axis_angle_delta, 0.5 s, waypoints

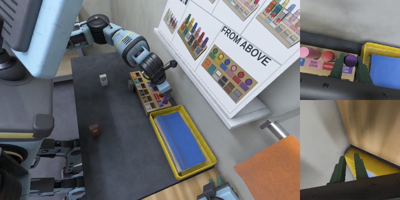R 656 -385 866, 62 49 -61, -71 0 -71, 20. L 647 14 904, 50 -1 -87, -1 -100 0, 26. Base. Camera 348 -407 1440, 29 58 -77, 93 -35 9

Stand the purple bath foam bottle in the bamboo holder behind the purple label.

left position: 0.0 0.0 -1.3; rotation: -0.86 0.37 0.36 0.8; gripper: 2.1
base: 0.0 0.0 0.0
